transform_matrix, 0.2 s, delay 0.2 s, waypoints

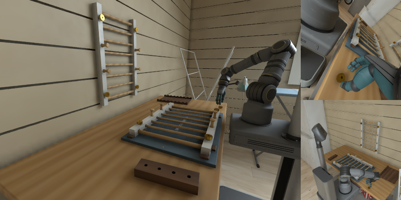R 245 -176 46, -4 -11 -99, 33 94 -11, 38, tips 13 14 104, 20 64 105, 6 65 105. Base. Camera 207 930 309, 46 -85 -24, -88 -47 0
matrix: -0.943 0.332 -0.041 0.245 0.334 0.936 -0.107 -0.176 0.003 -0.115 -0.993 0.046; gripper: 0.038; thumb: 0.013 0.014 0.104; index: 0.020 0.064 0.105; middle: 0.006 0.065 0.105
base: 0.000 0.000 0.000

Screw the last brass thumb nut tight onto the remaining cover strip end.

matrix: -0.943 0.329 -0.047 0.243 0.332 0.936 -0.117 -0.179 0.006 -0.126 -0.992 0.035; middle: 0.005 0.064 0.105
